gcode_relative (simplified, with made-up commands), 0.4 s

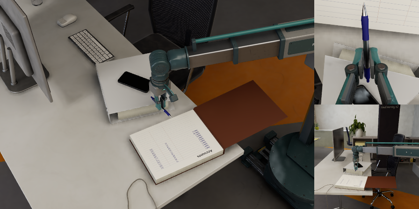R 697 -360 857, 0 -1 -100, 100 -1 0, 8. Base. Camera 1345 568 2112, -38 -55 -74, -81 59 -3

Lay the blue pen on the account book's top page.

G91 G1 X20.1 Y82.4 Z-29.9 A0.0 B0.0 C0.0 S0.0
